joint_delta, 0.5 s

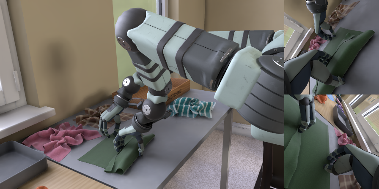R joints 94 2 36 48 3 -29 -69, 644 -14 753, 2 0 -100, 49 87 1, 14, tips 13 26 104, 17 52 106, 3 53 105, -10 54 102. L joints 112 -1 41 104 47 27 14, 506 45 755, 2 1 -100, -100 -4 -2, 63, tips 13 -2 105, 18 -78 105, 4 -77 105, -10 -76 102. Torso joints 645. Base. Camera 13 657 1223, 55 -77 -33, -82 -57 -4

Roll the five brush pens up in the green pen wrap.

R495498499492500496500501t500500500i500501500m500501500r500500500 L503507498513489506490479t500484500i500511501m500505500r500506500 B500500500
